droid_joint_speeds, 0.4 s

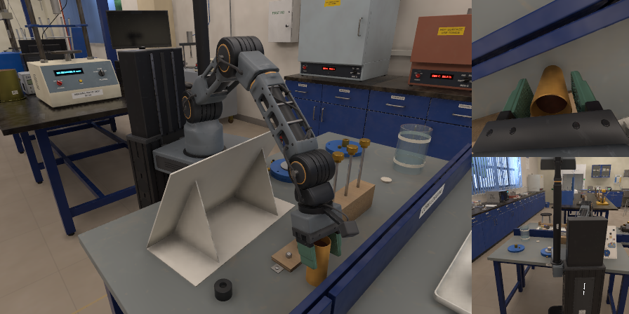R joints 26 50 82 0 33 -1, 588 -254 895, 23 -11 -97, -42 -91 0, 60. Torso joints 539. Base. Camera 726 -755 1334, -53 75 -39, 83 56 -3

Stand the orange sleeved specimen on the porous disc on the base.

[0.00, 0.00, 0.00, 0.00, 0.00, 0.00, 0.56, 0.000, 0.000, 0.000, 0.000]
